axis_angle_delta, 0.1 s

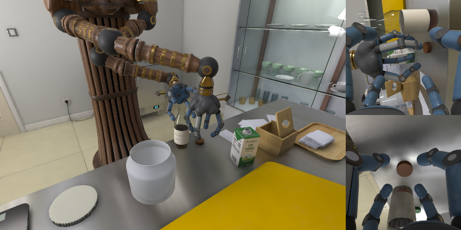R 831 122 62, 0 0 -100, 50 -87 0, 74, tips 0 -47 179, 47 0 179, 0 47 179, -47 0 179. L 701 114 125, 91 -33 -24, -40 -61 -69, 128, tips 0 74 179, 74 0 179, 0 -74 179, -74 0 179. Camera 1351 -370 508, -75 48 -46, 54 84 -1

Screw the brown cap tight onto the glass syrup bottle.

right position: -0.1 0.0 -3.1; rotation: -0.21 -0.92 0.34 0.1; gripper: 7.4; thumb: 0.0 0.0 0.0; index: 0.0 0.0 0.0; middle: 0.0 0.0 0.0; ring: 0.0 0.0 0.0
left position: 0.0 0.0 0.0; gripper: 12.9; thumb: 0.0 0.0 0.0; index: 0.0 0.0 0.0; middle: 0.0 0.0 0.0; ring: 0.0 0.0 0.0
